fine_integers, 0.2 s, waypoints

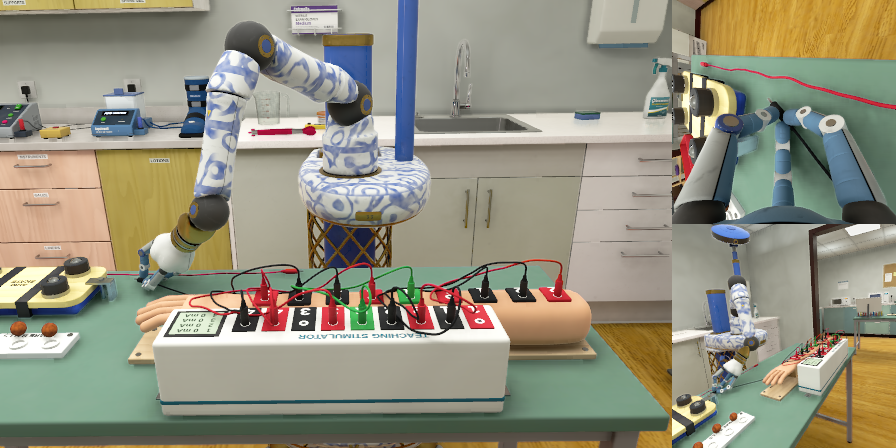R 350 -437 815, -30 -65 -69, 29 63 -72, 6, tips 0 -15 147, 8 3 144, -8 3 143. Base. Camera 1356 -24 1297, -94 -1 -34, -1 100 -2
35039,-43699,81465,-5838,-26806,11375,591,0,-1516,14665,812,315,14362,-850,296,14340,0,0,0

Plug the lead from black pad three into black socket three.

35246,-43519,83663,-5975,-26796,11335,0,0,-1507,14665,48,236,14020,-63,133,13938,0,-7,-1
